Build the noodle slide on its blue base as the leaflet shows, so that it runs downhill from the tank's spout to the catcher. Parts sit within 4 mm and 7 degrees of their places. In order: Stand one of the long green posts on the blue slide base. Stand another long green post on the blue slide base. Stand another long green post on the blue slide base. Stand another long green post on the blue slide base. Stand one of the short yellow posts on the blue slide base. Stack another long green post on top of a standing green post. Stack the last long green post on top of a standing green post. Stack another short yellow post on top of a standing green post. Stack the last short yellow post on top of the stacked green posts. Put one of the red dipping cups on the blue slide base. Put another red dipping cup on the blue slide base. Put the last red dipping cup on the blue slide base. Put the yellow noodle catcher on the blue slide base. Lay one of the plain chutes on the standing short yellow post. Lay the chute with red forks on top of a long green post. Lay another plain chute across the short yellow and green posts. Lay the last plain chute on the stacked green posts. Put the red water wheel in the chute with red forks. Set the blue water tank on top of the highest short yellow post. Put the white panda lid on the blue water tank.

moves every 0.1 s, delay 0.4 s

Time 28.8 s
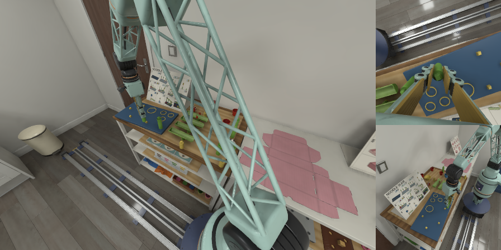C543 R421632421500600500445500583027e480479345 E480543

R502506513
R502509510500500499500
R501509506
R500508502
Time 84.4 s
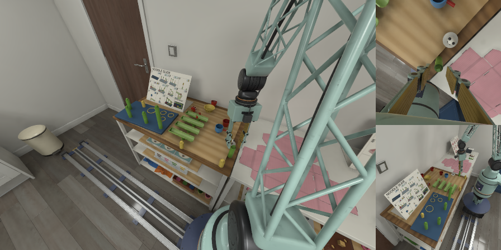C543 R565637358501598482600500505050e555449317 E480543

R500506500
R500502500
R500500500
R500500500500500499471
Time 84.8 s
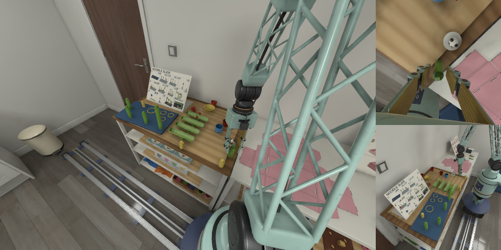C543 R565647358501598482600500505050e557454329 E480543

hold
R500500500500500500500
hold
hold
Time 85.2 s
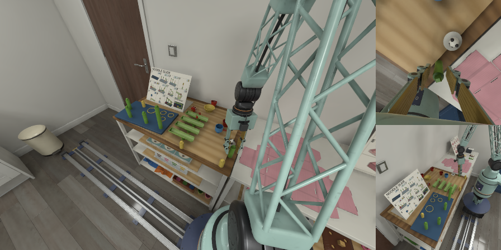C543 R565648358501598482600500505050e557455330 E480543

hold
R500499500
R499494500500500500493
R498487500500499500504
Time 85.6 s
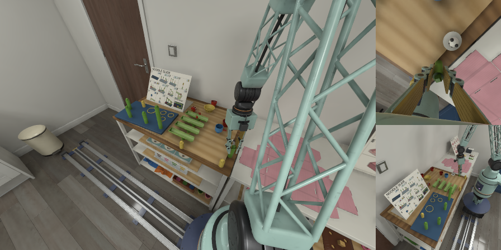C543 R565648358501598482600500505027e557455330 E480543

R495478499500498501500
R490471499500497501500
R478467499500496500500
R464467501500495500500
